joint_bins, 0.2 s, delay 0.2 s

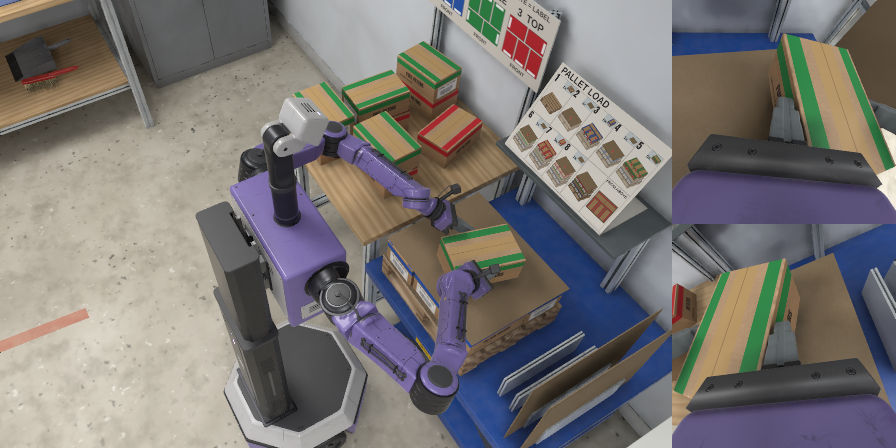R joints 103 82 60 130 16 47 72, 538 -272 191, 80 16 -58, 3 -97 -22, 0. L joints 75 19 92 95 21 56 53, 579 -118 190, 62 -53 -58, -51 -83 22, 0. Torso joints 684. Base. Camera -286 -892 1705, 28 53 -80, 87 -49 -2

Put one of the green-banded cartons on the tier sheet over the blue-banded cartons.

132 132 127 115 156 105 108 0 128 118 129 117 126 129 131 1 128 128 128 128
